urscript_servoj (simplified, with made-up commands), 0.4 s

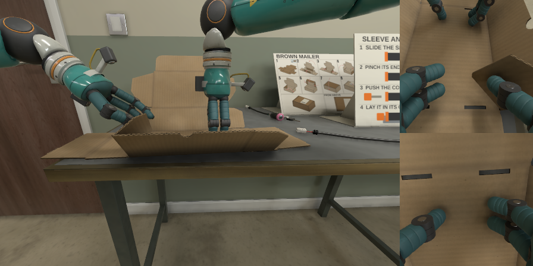R joints 111 48 -80 96 -88 83 70, 513 -64 819, 0 1 -100, -100 -2 0, 44, tips 0 -31 145, 12 30 146, -12 30 147. L joints 66 63 -31 103 -69 67 -138, 496 102 861, -4 -78 -62, -100 1 6, 44, tips 0 31 145, 12 -30 147, -12 -31 147. Torso joints 378. Base. Head -4 20. Camera 186 -7 942, 94 -6 -34, -7 -100 0
right: servoj([1.9367, 0.8402, -1.3891, 1.6676, -1.5404, 1.4547, 1.2304])
right: rq_move(167)
right: set_thumb([0.000, -0.031, 0.145])
right: set_index([0.012, 0.030, 0.146])
right: set_middle([-0.012, 0.030, 0.147])
left: servoj([1.1477, 1.0994, -0.5489, 1.7967, -1.2024, 1.1751, -2.4148])
left: rq_move(166)
left: set_thumb([0.000, 0.031, 0.145])
left: set_index([0.012, -0.030, 0.147])
left: set_middle([-0.012, -0.031, 0.147])
set_torso([0.378])
set_base([0.000, 0.000, 0.0000])
set_head([-0.0683, 0.3504])

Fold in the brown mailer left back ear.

right: servoj([1.9179, 0.8333, -1.4031, 1.6643, -1.5647, 1.4310, 1.2321])
right: rq_move(155)
right: set_thumb([0.000, -0.036, 0.146])
right: set_index([0.012, 0.030, 0.148])
right: set_middle([-0.012, 0.032, 0.148])
left: servoj([0.9444, 1.1765, -0.3481, 1.5911, -0.9399, 1.2462, -2.6360])
left: rq_move(165)
left: set_thumb([0.000, 0.032, 0.145])
set_base([0.000, 0.000, -0.0001])
